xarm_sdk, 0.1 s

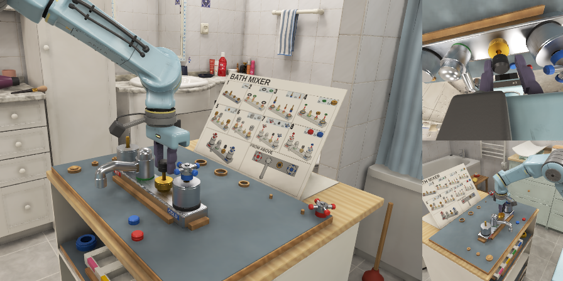R 562 28 910, 0 0 -100, 0 -100 0, 35. Base. Camera 188 -541 1179, 64 70 -30, 75 -66 4
arm.set_servo_cartesian([561.7, 28.1, 909.9, -180.0, 0.2, 0.0])
arm.set_gripper_position(418)
base.move(0.0, 0.0, 0.0)

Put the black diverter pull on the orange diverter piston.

arm.set_servo_cartesian([561.8, 27.8, 910.0, -180.0, 0.2, 0.0])
base.move(0.1, 0.0, 0.0)
